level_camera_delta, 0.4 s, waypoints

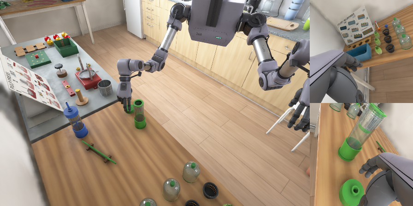R -150 711 712, 0 100 0, -2 0 -100, 80, tips 15 -1 124, 25 94 126, 5 94 125, -11 40 66, -27 37 60. L 503 466 413, 0 100 0, 43 0 90, 96, tips 15 12 123, 26 -105 124, 5 -106 125, -16 -106 122, -40 -102 103. Base. Camera 762, 0 70 71, 100 0 0

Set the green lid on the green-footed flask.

R500528500500500501492t500507501i500497500m500496500r500500499l500500500 L500500500 B500500500
